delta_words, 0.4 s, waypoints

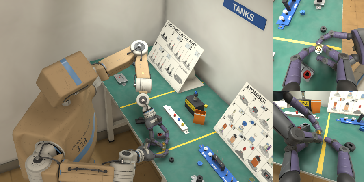R 122 1217 1080, 75 31 58, 61 0 -79, 34, tips 0 -26 146, 0 25 147. L 125 1194 1087, 42 72 -55, -80 0 -61, 18, tips 0 18 146, 0 -16 146. Base. Camera 1227, 0 62 78, 100 1 0

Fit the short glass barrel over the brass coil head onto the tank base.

R near 1 close 1t500499500i500500500 L down 2 close 15t500487495i500517493 B500500499
